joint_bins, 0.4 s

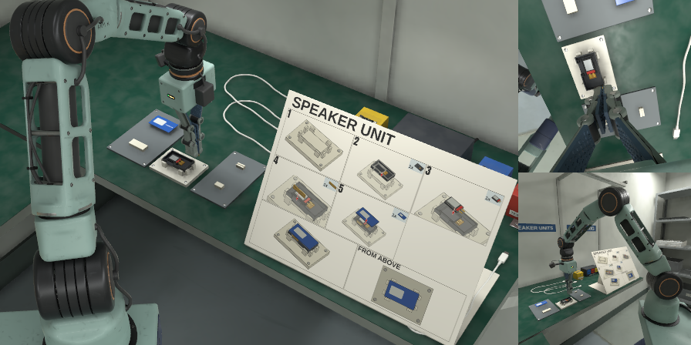R joints -6 28 -33 100 18 57 95, 489 -165 66, 0 0 -100, 77 -64 0, 0. Torso joints 234. Base. Camera -817 -243 1179, 74 -3 -67, -6 -100 -2

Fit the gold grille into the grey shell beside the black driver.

111 126 131 138 127 120 146 1 128 128 128 128
